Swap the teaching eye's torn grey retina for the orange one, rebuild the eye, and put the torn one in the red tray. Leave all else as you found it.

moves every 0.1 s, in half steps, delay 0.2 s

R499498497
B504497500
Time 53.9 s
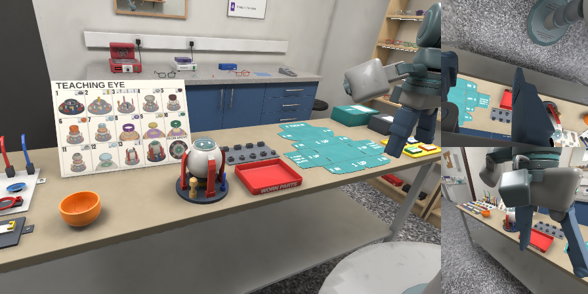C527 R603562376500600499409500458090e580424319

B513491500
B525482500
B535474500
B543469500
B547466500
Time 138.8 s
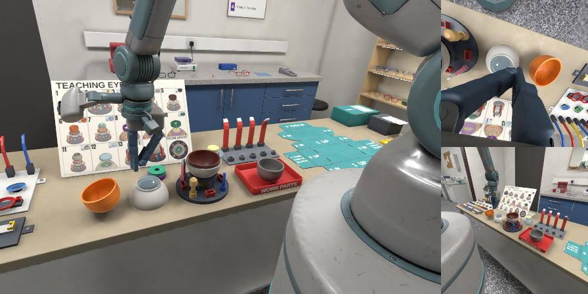C527 R460590392494600497409494460000e508445361

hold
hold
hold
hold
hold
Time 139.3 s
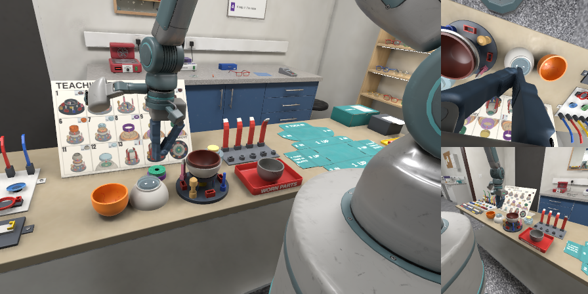C527 R467587396495600497409494460000e511443362

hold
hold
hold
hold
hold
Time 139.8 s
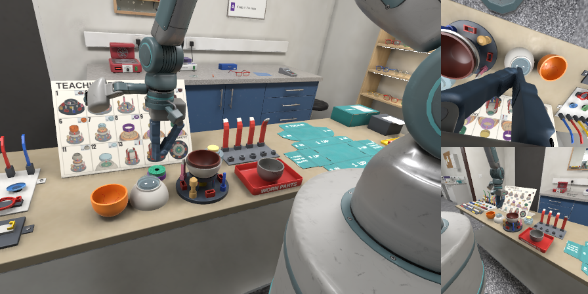C527 R467587397495600497409495460000e511443362

R494494494500506500515
R485490487500514500500
R470494476500524500500
R461502468500532500500
R456510463500536500500
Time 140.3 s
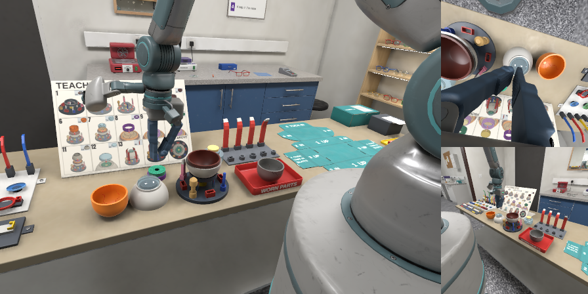C527 R465586395495600497406495466015e509443360

R459516463500536500500
R462520462500536500500
R464522463502534501500
R466526462501534503500
R471532462499536502500
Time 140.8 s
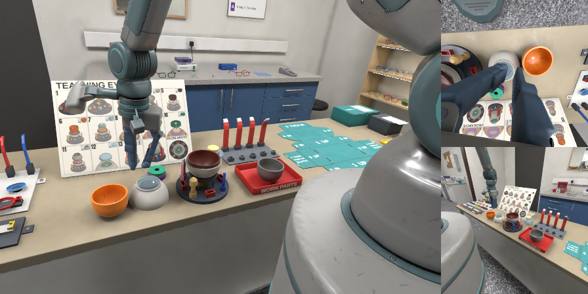C527 R453591386496600499400496499015e501448355

R479540469500536500500
R486544476500534500500
R495538488500526500500
R503526499499518502500
R505512503
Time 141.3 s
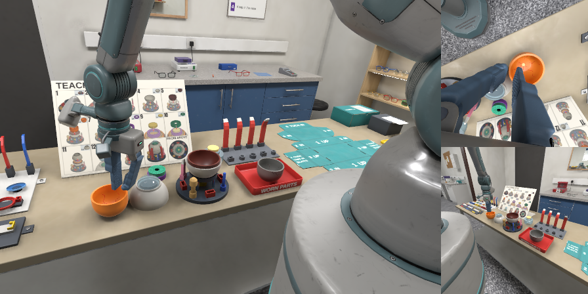C527 R446601378496600501405496531015e493456353

R504502500502502501500
hold
R501496498500500500500
hold
hold
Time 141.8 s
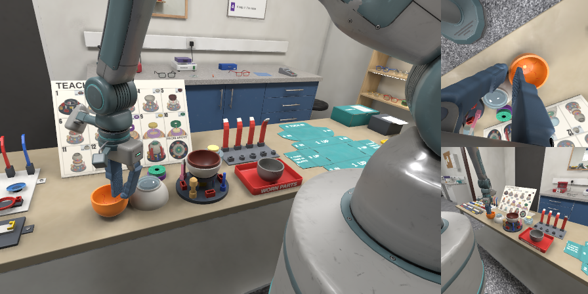C527 R446604378496600501407496536015e492457353

R505512499
R505524499
R507528500
R505524499
R506516497
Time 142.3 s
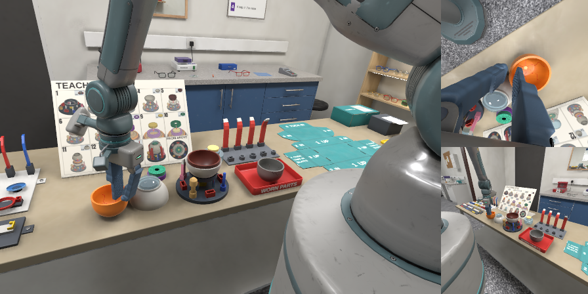C527 R447609378496600501407496536015e491460355

R505506499
R505500499
hold
hold
R501496498500500500485
